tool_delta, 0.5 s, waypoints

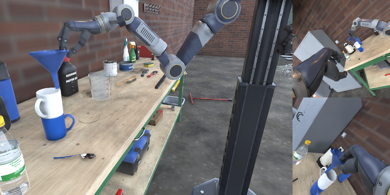R -260 94 644, -48 85 -22, -75 -53 -40, 0, tips 15 37 124, 22 53 126, 5 48 124, -13 51 122, -28 49 109. L 324 66 434, -56 82 7, 81 57 -13, 38, tips 15 -20 125, 20 -73 126, 4 -73 125, -13 -74 121, -28 -76 109. Camera 422, 0 36 93, 100 -1 0

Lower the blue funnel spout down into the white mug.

R464517517500487516500t499515495i499492497m500496498r501497499l501500500 L500500500t500500500i500500500m500500500r500500500l500500500
